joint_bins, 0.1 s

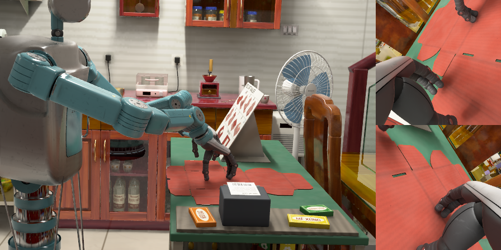R joints 77 3 -84 64 39 -59 45, 610 41 17, 4 -8 -100, 91 41 0, 64, tips 16 6 124, 21 86 125, 4 84 125. L joints 40 35 -30 102 32 -76 16, 565 245 36, 2 8 -100, -96 26 0, 51, tips 14 -14 124, 22 -81 126, 4 -79 125. Torso joints 266. Base. Camera 565 -1669 510, -4 98 -19, 100 4 4

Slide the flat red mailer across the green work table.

128 128 128 128 128 128 128 127 128 131 128 128 127 128 128 127 128 107 131 137 151 123 140 143 135 128 128 128 128 129 128 128 128 128 128 128 128 128
